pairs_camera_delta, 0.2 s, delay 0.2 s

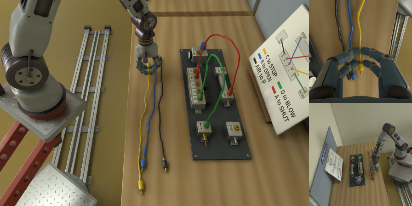R -26 -148 1116, 5 63 77, -100 3 5, 3, tips 19 -10 144, 18 8 143, -18 12 145, -18 -14 145. Base. Camera 828, 0 -62 -78

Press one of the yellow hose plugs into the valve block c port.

position x=+61 y=-14 z=-74 rotation rx=-25.8 ry=-3.9 rz=-17.4 grip=-3 thumb thumb_x=+0 thumb_y=+16 thumb_z=-7 index index_x=+0 index_y=-21 index_z=-11 middle middle_x=+0 middle_y=-26 middle_z=-12 ring ring_x=+0 ring_y=+26 ring_z=-12 | base forward=+0 left=+0 turn_left=+0.0
